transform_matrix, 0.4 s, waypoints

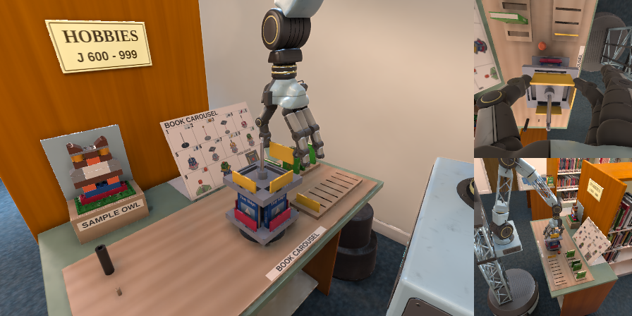R 493 -62 248, -1 0 -100, -99 11 1, 78, tips 0 -52 176, 30 97 176, 0 49 178, -30 95 177. Camera 182 450 499, 62 -66 -43, -74 -67 -5
matrix: -0.114 -0.993 -0.011 0.493 -0.993 0.114 0.002 -0.062 -0.001 0.011 -1.000 0.248; gripper: 0.078; thumb: 0.000 -0.052 0.176; index: 0.030 0.097 0.176; middle: 0.000 0.049 0.178; ring: -0.030 0.095 0.177

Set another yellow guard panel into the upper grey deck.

matrix: -0.113 -0.994 -0.011 0.496 -0.994 0.113 0.010 -0.055 -0.008 0.012 -1.000 0.239; gripper: 0.063; thumb: 0.000 -0.036 0.174; middle: 0.000 0.025 0.174; ring: -0.030 0.094 0.177
